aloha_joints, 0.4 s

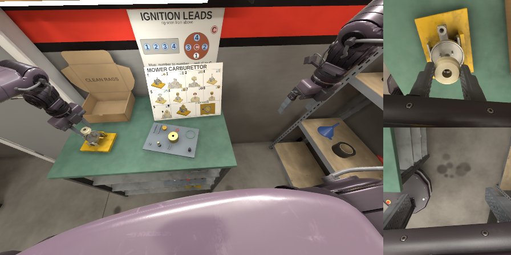R joints -2 127 -6 106 -70 33 111, 390 -474 267, 0 0 -100, 0 -100 0, 110. L joints 107 52 -123 71 -75 16 -11, 548 420 133, 0 0 -100, 87 -49 0, 38. Torso joints 791. Base. Camera 126 -14 631, 56 -11 -82, -18 -98 0
[1.874, 0.900, -2.150, 1.240, -1.307, 0.285, -0.189, 0.34, -0.031, 2.219, -0.110, 1.856, -1.224, 0.578, 1.934, 1.00, 0.791, 0.000, 0.000, 0.000]

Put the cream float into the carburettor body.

[1.822, 0.895, -2.148, 1.226, -1.262, 0.274, -0.180, 0.00, -0.030, 2.218, -0.110, 1.857, -1.225, 0.578, 1.934, 1.00, 0.791, 0.000, 0.000, 0.000]
